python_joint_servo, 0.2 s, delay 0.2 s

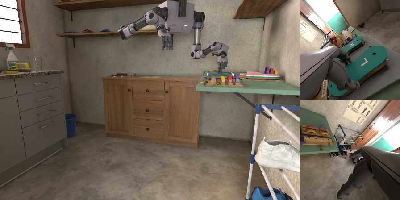R joints 0 59 127 -135 77 -148, 412 -311 1102, 0 0 -100, 100 0 0, 96, tips 15 -12 123, 26 105 124, 5 106 125, -16 106 122, -40 102 103. L joints -9 2 118 26 -79 -38, 397 206 919, 1 -1 -100, -75 66 -2, 62, tips 16 -7 125, 24 -81 125, 5 -87 125, -12 -42 56, -28 -39 51. Torso joints 588. Base. Camera 1718 -998 1049, -90 38 -22, 39 92 0
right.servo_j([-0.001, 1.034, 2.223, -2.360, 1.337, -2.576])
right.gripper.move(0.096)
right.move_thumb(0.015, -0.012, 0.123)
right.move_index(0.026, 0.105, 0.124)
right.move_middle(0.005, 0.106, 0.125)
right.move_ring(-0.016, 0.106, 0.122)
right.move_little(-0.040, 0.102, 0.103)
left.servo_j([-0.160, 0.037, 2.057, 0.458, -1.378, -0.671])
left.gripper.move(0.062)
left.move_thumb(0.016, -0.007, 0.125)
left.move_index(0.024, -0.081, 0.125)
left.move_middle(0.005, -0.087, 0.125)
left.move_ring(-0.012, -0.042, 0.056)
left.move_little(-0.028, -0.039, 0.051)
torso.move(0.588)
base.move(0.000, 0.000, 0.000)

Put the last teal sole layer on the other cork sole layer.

left.servo_j([-0.166, 0.035, 2.024, 0.458, -1.342, -0.690])
left.gripper.move(0.056)
left.move_thumb(0.016, -0.008, 0.124)
left.move_index(0.024, -0.080, 0.125)
left.move_middle(0.005, -0.086, 0.125)
left.move_little(-0.027, -0.039, 0.051)
